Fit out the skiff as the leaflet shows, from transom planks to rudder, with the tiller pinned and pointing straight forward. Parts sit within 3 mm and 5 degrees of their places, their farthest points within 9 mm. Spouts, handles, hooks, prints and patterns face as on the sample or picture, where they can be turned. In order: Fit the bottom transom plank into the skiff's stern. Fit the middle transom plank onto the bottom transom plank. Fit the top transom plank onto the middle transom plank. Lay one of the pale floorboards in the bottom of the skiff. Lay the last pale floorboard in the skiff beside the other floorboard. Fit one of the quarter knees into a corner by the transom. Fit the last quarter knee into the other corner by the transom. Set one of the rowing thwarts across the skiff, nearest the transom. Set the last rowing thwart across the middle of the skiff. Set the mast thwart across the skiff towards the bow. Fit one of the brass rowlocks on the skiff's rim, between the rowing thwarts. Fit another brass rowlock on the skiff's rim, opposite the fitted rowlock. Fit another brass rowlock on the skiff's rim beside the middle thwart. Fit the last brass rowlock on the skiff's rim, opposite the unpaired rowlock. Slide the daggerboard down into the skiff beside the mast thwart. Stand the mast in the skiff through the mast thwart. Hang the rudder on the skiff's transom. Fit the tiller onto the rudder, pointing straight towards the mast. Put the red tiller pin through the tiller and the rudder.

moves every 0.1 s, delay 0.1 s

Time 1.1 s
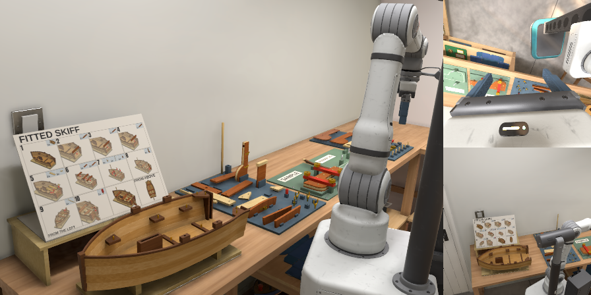C518 R655586598500600500465500406110e607511521

hold
R492502499500498500500
R479505498500494500460
R466511497500490500460
R457520496500488500460
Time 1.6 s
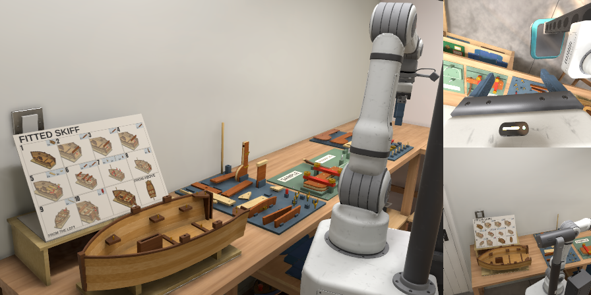C518 R649588598500600500470500404097e605510519

R454526495500487500460
R454528495500486500460
R456529495500486501460
R456530495500486501460
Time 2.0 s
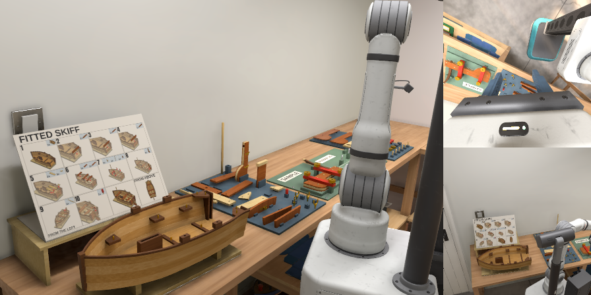C518 R630599596501600499490499401061e600509514

R456531495500486501468
R456531495501486500500
R457531496501486500500
R457531495500487501500
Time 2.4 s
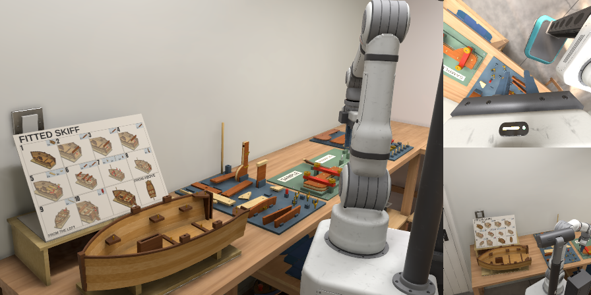C518 R611613594501600500511500401025e598509513

R458532495500487501500
R458532496500486501500
R458533496500486501500
R458533496500486500500
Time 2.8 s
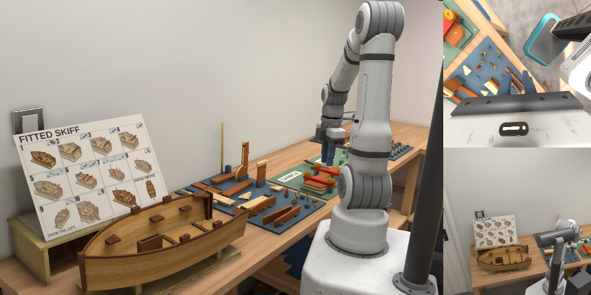C518 R593627592500600500531500405024e596510518

R458533496500486500500
R458533496500487501500
R459534496500487501500
R460535496500486501500
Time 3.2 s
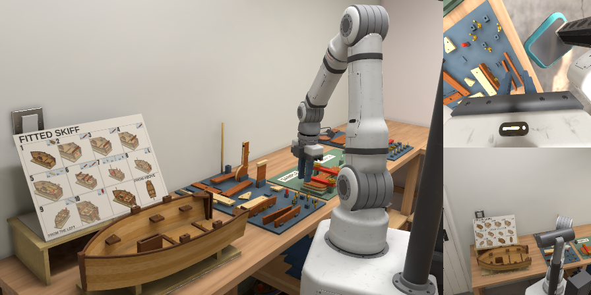C518 R575641590501600500549500413024e591512529

R462536497500486501500
R466535498500487501500
R475529498500491501500
R485521499500494500500
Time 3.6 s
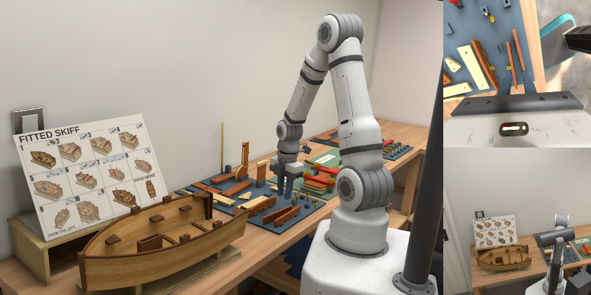C518 R559656588500600500566499424024e580518543

R494514500
R498509500
R500504500
hold
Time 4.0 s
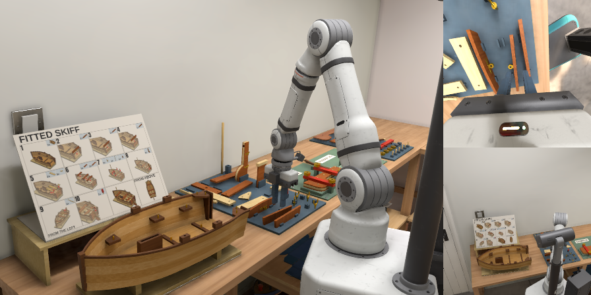C518 R557662588501600500568499427024e576521549

hold
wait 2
R500510503500499501500
R500519506
R500520505
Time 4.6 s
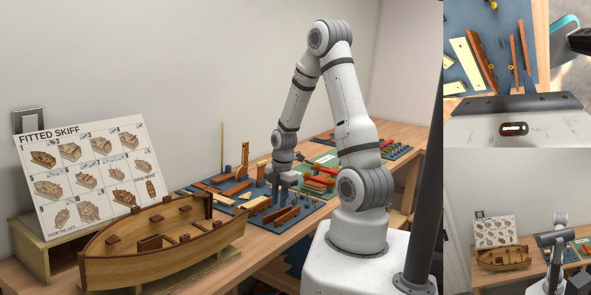C518 R557663588500600500569500427024e575522550

R500514502
R500509500
R500506500
hold
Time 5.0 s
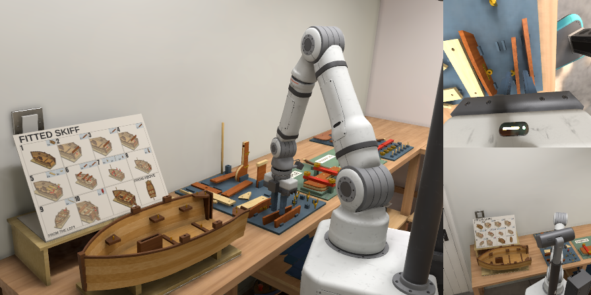C518 R557670590500600499569500427024e573526557

hold
R500500500501500500476
R500500500
hold
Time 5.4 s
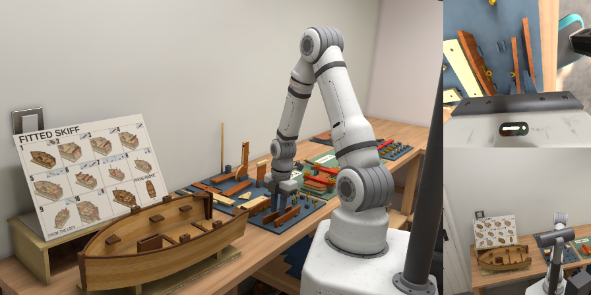C518 R557671590499600500569500427024e572527557

hold
hold
hold
hold
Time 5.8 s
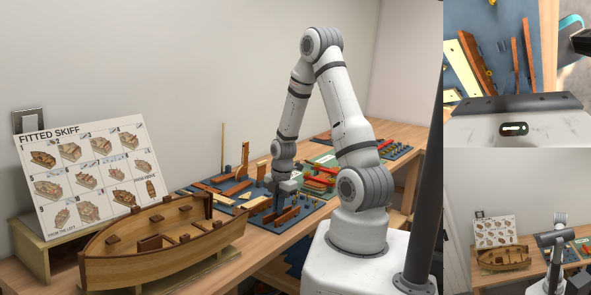C518 R557671590500600500569501427006e572527557

hold
R500491500
R499482500500501500500
R494477500500507500500
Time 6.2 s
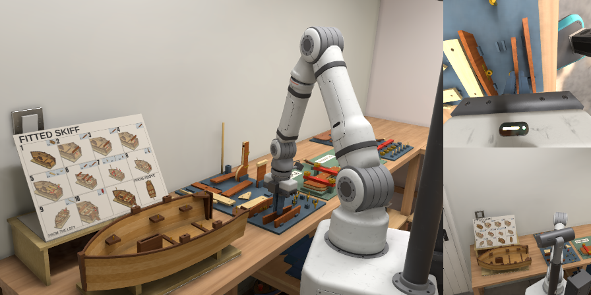C518 R557670590500600500569501427006e573526556

R488476500500513500500
R481477500500516500500
R477478499500518500500
R474480497500519500500
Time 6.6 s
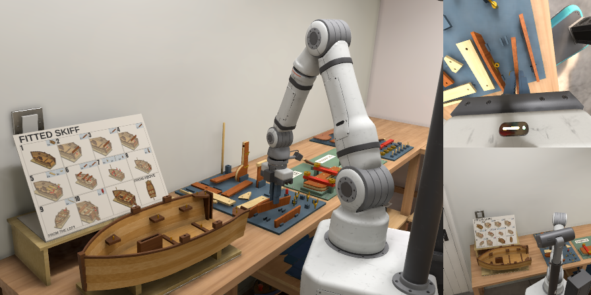C518 R552660590500600501556501417006e574521547

R473481495499519501500
R473481493499519501500
R473482491500519500500
R473483489500518500500
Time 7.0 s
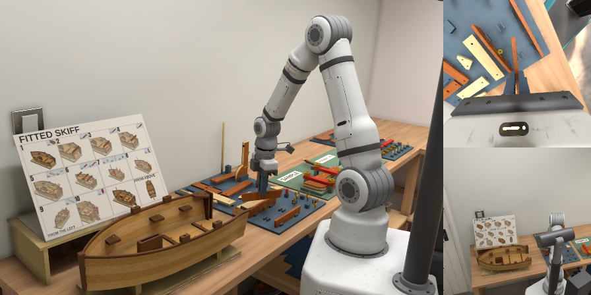C518 R540651588500600501531501405006e572519541

R474483488500518500500
R475483486499519501500
R475484484499519501500
R477485481499519500500
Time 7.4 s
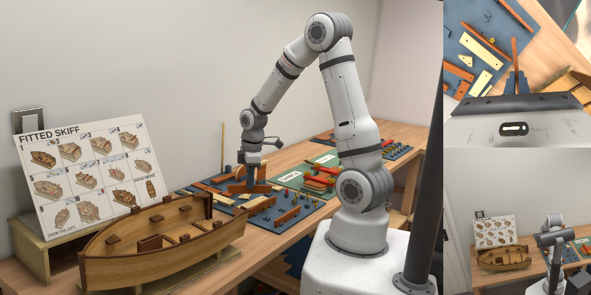C518 R529644582500600501504501400006e571517535

R478485480500519500500
R479485478500519500500
R481487476500518501500
R483488474499518501500
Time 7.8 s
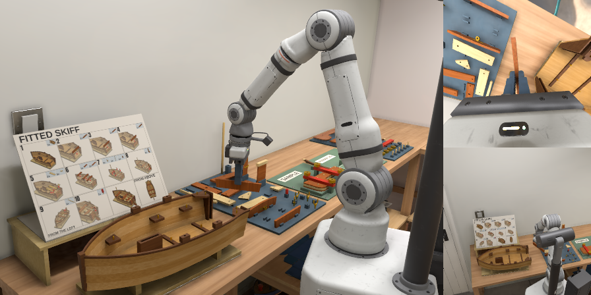C518 R520637574501600501475501403006e570515528

R485489472499519500500
R486490471499519500500
R488492470500519500500
R491495470500518500500
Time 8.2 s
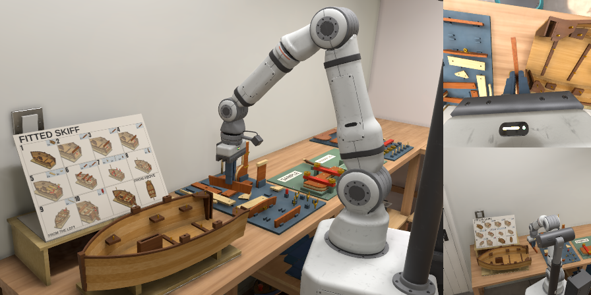C518 R513632562500600501450501413006e571514522

R494499472499516500500
R496504481499512501500
R498507490500507501500
R500508496500503500500
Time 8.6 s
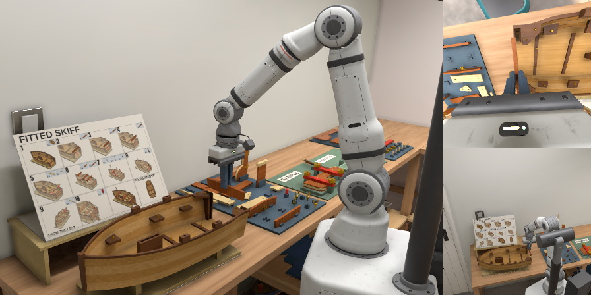C518 R510632551500600501431500427006e572513518

R500506499
hold
hold
hold
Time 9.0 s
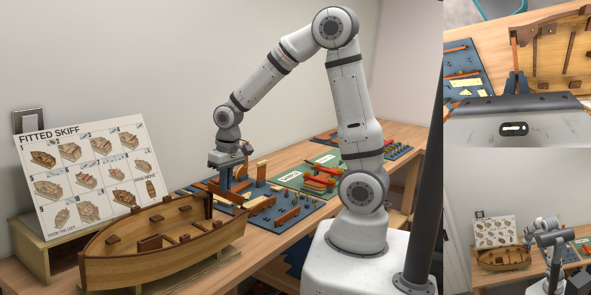C518 R510634550500600500429500429006e571513518

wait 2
R500505500
R500510500
R500514501
R500517500
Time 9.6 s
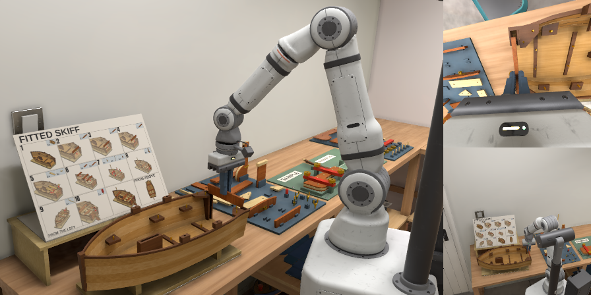C518 R510637550500600500429500429006e569514519

R500521500
R500524500
R500524500
R501524500
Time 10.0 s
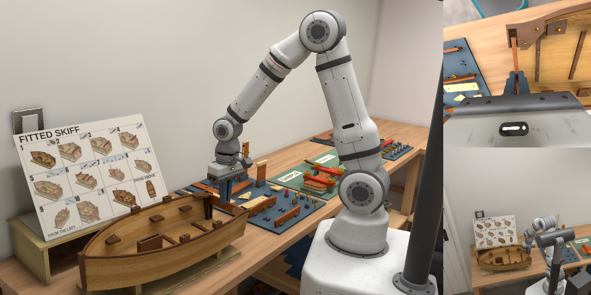C518 R509645550500600500429501429006e563516522

R501524500
R500523500
R500517500
R500511500
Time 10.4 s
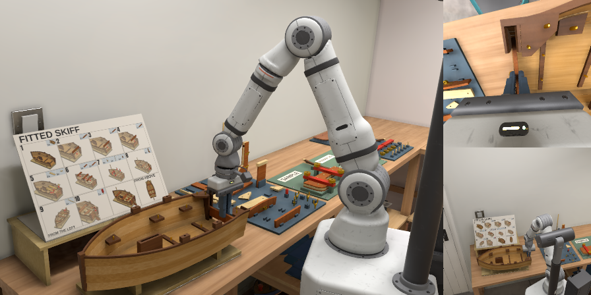C518 R510656550500600500429500429006e556520526

hold
hold
R500501500500500500517
hold
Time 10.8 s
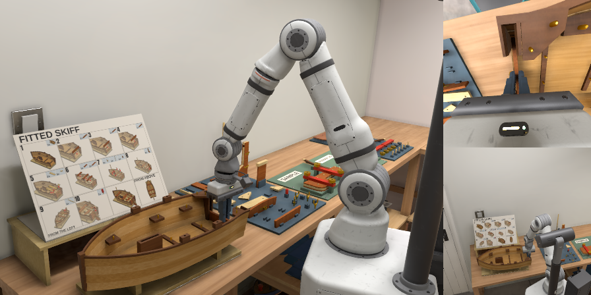C518 R509659550500600500429500429006e554521527

hold
hold
hold
hold
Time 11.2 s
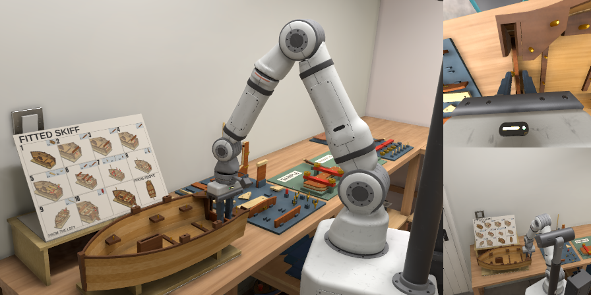C518 R509659550500600500429500429023e553521527

R500493500
R501487501500501500500
R506483504500507500500
R512483508500513500500
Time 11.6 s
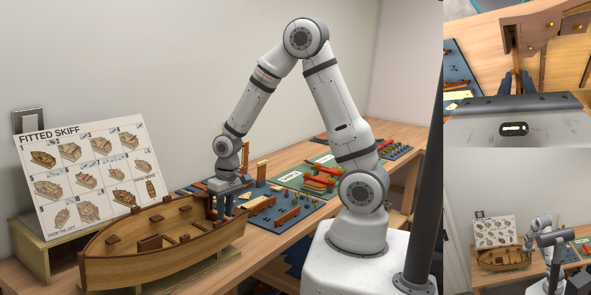C518 R510655550500600500428500430023e555520526

R519486513500517500500
R525490516500519500500
R528495518500519500500
R528498519500519500500
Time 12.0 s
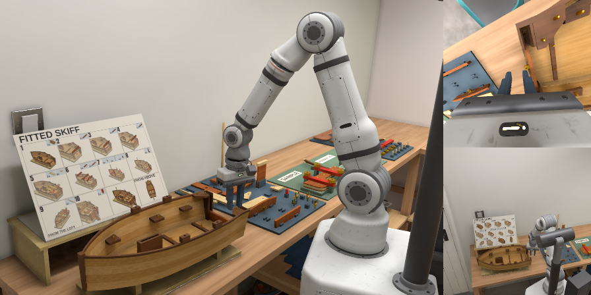C518 R519650556500600500413500451023e564517526

R528501519500520499500
R528502519500520499500
R528503518500520500500
R528504518500520500500
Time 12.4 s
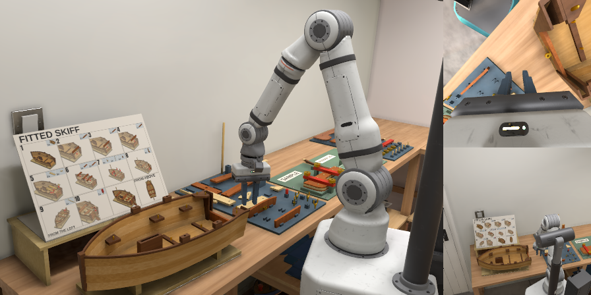C518 R531650564500600500402500478023e569515529

R528504518500519500500
R527505518500519499500
R527506519500520499500
R527507519501520500500
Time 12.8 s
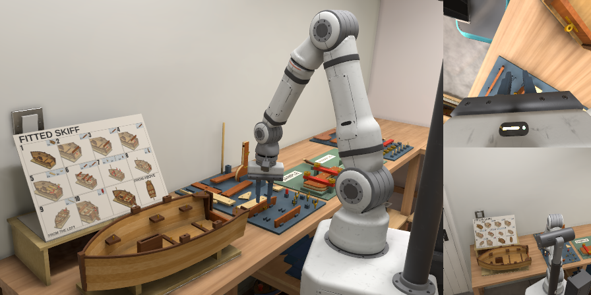C518 R543652572500600499400500508023e574515533

R527508518501519500500
R527509518500519500500
R527510518500520499500
R526511518500520499500
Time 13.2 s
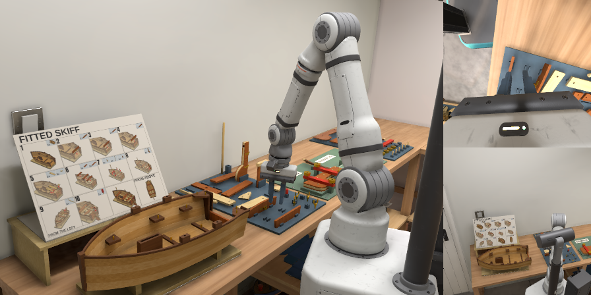C518 R554656580500600499407500536023e577517539

R524513516500519500500
R522515514500517500500
R515514510501513500500
R507512505501508499500
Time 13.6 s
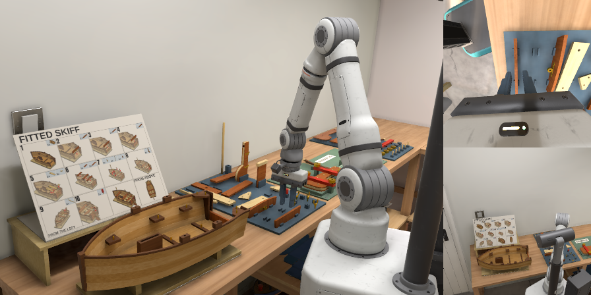C518 R564662587500600499420500560023e579520548

R502510501500504499500
R500507501500501500500
hold
hold
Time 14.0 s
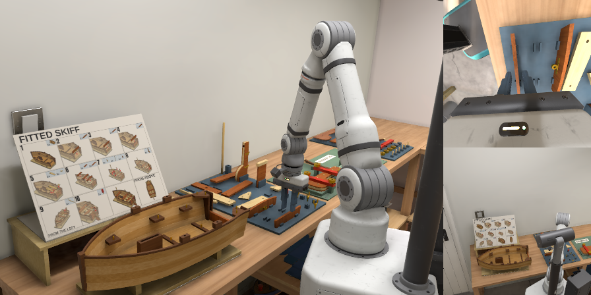C518 R565666588500600499423500564023e579522552

hold
hold
hold
R501509499
R501518499
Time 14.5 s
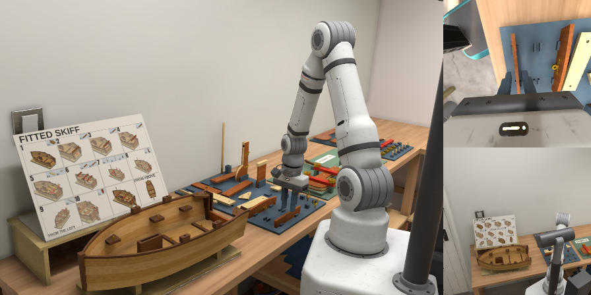C518 R565666588500600500423500564023e579522552

R500517500
R500510500
hold
hold
